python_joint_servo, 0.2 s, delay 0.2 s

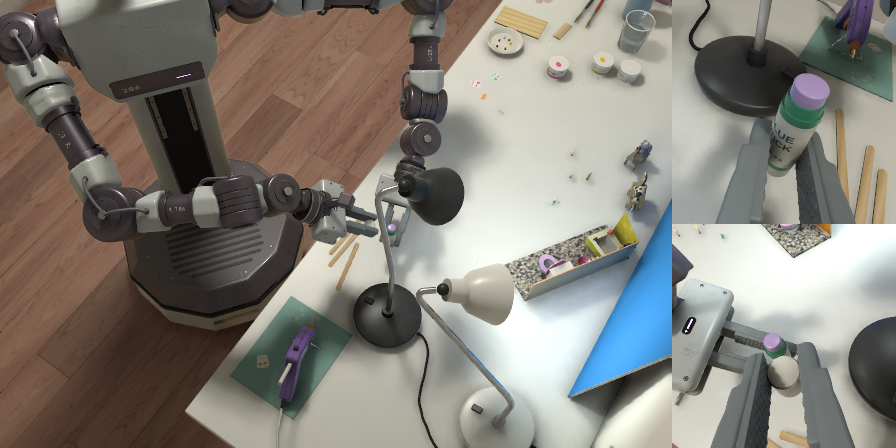R joints 67 -9 -69 77 -48 -24 -107, 507 327 146, 21 78 -59, 97 -26 0, 20. L joints 52 83 -94 105 11 12 -112, 514 355 60, 73 -55 -41, -60 -80 0, 19. Torso joints 639. Camera 1123 63 1364, -46 14 -88, 31 95 -1
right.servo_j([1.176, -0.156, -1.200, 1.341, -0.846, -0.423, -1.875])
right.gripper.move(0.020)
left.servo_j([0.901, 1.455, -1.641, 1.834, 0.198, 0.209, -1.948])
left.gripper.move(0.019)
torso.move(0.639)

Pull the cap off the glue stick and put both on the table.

right.servo_j([1.067, -0.192, -1.272, 1.243, -0.680, -0.466, -1.992])
right.gripper.move(0.000)
left.servo_j([0.815, 1.480, -1.654, 1.687, 0.352, 0.230, -1.844])
left.gripper.move(0.000)
torso.move(0.640)
